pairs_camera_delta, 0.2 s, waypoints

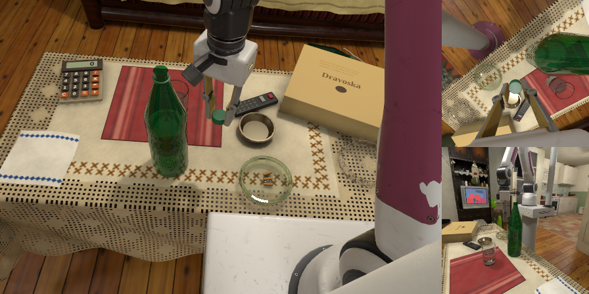R -2 -72 681, -6 57 82, -90 -39 20, 31. Camera 743, 7 -55 -83

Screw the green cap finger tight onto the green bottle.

position x=-11 y=-30 z=-64 rotation rx=+1.7 ry=-6.9 rz=-9.1 grip=-31
